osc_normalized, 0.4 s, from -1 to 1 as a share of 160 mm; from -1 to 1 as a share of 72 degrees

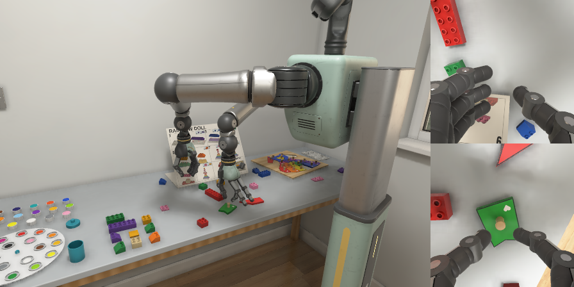R 344 153 57, -7 -1 -100, -100 -5 7, 24, tips 0 -22 145, 23 101 131, 0 20 147, -23 102 129. L 561 207 111, -2 -7 -100, 26 96 -7, 24, tips 0 22 145, 23 -20 146, 0 -20 147, -23 -20 147. Base. Camera -341 912 608, 68 -67 -30, -69 -72 3

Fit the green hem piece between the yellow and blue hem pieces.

[0.000, -0.007, -0.012, 0.000, 0.000, 0.000, 0.62, 0.000, 0.000, 0.000, 0.000, 0.000, 0.000, 0.000, 0.000, 0.000, 0.000, 0.000, 0.000, 0.000, 0.000, 0.000, 0.000, 0.000, 0.000, 0.61, 0.000, 0.000, 0.000, 0.000, 0.000, 0.000, 0.000, 0.000, 0.000, 0.000, 0.000, 0.000, 0.000, 0.000, 0.000]
